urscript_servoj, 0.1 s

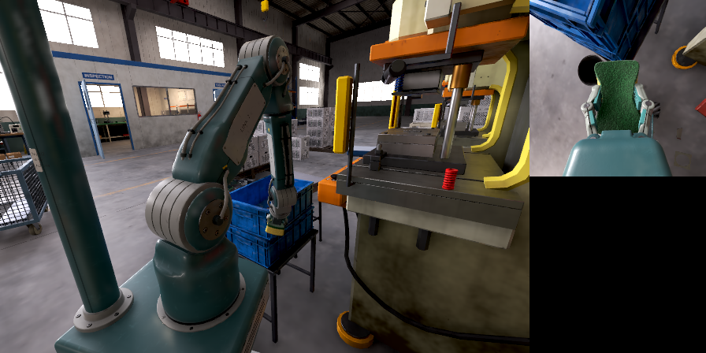R joints 17 37 136 131 34 29, 447 -45 767, 56 26 -78, 15 -96 -22, 43. Base. Camera -278 -226 1174, 92 28 -29, 28 -96 -4
servoj([0.3032, 0.6484, 2.3770, 2.2867, 0.5920, 0.5019])
rq_move(99)
set_base([0.000, 0.000, 0.0000])

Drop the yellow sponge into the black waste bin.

servoj([0.1892, 0.7389, 2.3650, 2.4148, 0.6372, 0.3763])
rq_move(106)
set_base([0.000, 0.000, 0.0001])
